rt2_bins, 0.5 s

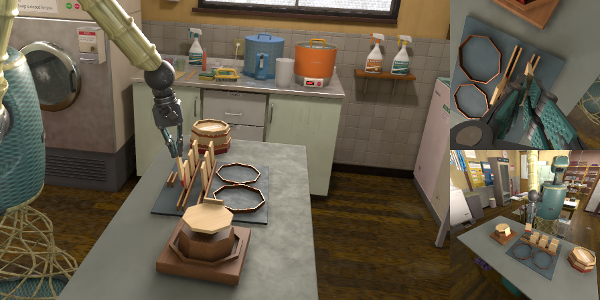R 605 -229 196, 20 -4 -98, -95 22 -20, 8. Camera 428 -1408 724, 25 88 -40, 97 -25 4

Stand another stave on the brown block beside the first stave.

0 127 127 175 124 125 199 254
